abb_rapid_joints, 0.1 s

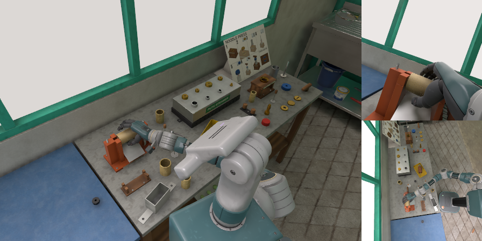R joints 42 25 -54 85 11 -14 54, 685 56 132, 49 57 -65, 69 20 69, 65, tips 15 6 125, 21 87 126, 4 86 126, -13 86 122, -27 85 110. Torso joints 673. Base. Camera -123 232 1005, 62 -36 -69, -47 -88 3
MoveAbsJ [42.4,25.4,-53.6,85.0,10.7,-13.6,54.2], vmax, fine, tool0;
g_MoveTo 65.5;
Set_thumb [15.3,6.0,124.7];
Set_index [21.3,87.3,125.7];
Set_middle [3.6,85.6,125.7];
Set_ring [-12.8,86.1,121.8];
Set_little [-26.9,85.5,109.6];
Set_torso [673.2];
Set_base [0.0,0.0,0.0];

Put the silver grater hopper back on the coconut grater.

MoveAbsJ [42.6,25.5,-53.7,85.2,10.8,-13.8,54.2], vmax, fine, tool0;
g_MoveTo 66.8;
Set_thumb [15.3,6.0,123.7];
Set_index [21.3,87.7,125.7];
Set_middle [3.6,87.1,125.7];
Set_ring [-12.8,88.0,121.7];
Set_little [-26.9,87.5,109.6];
Set_base [-0.1,0.0,0.0];
